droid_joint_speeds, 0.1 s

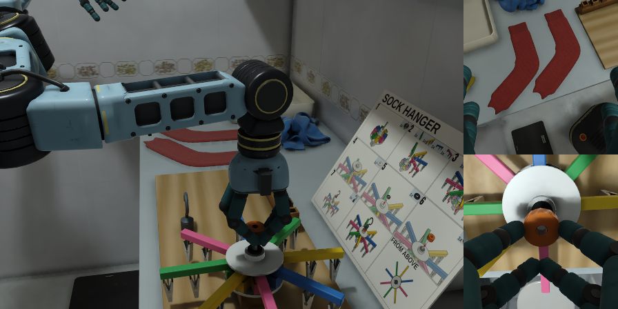R joints 108 111 -105 96 -95 93 -167, 296 -601 955, 0 1 -100, 90 -44 0, 25, tips 19 -20 131, 19 22 131, -19 4 128, -19 -7 128. L joints 63 69 -17 138 -82 91 -69, 386 182 1204, 55 -41 -73, -67 -73 -9, 112, tips 19 66 131, 19 -66 131, -19 -66 131, -19 66 131. Torso joints 705. Base. Camera -55 -1053 1339, 51 75 -41, 83 -56 0

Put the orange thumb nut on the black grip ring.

[-0.02, 0.01, -0.02, 0.06, -0.05, -0.05, 0.05, 0.90, 0.000, 0.000, 0.000, 0.000, 0.000, 0.000, 0.000, 0.000, 0.000, 0.000, 0.000, 0.000, 0.00, 0.00, 0.00, 0.00, 0.00, 0.00, 0.00, 0.00, 0.000, 0.000, 0.000, 0.000, 0.000, 0.000, 0.000, 0.000, 0.000, 0.000, 0.000, 0.000, 0.000, 0.000, 0.000, 0.00]
